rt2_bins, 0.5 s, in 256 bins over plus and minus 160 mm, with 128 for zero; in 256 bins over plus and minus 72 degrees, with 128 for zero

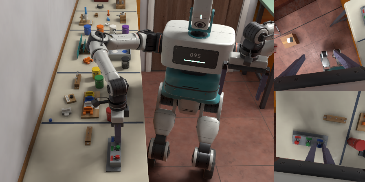R 539 -256 51, 0 -1 -100, -96 -27 0, 26. L 397 190 264, 0 0 -100, 0 -100 0, 128. Base. Camera 1429 26 1008, -77 -18 -61, -24 97 2

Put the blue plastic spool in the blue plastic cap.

0 127 120 146 127 128 132 204 128 128 128 128 128 128 0 128 128 128
